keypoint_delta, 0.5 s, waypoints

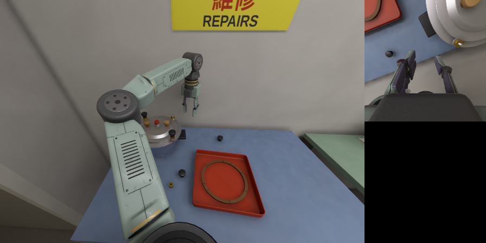R 42 361 565, 0 100 0, -90 0 44, 45. Base. Camera 561, 0 61 79, 100 0 0

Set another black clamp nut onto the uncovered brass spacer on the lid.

R654509472505500525492500478 B500500500
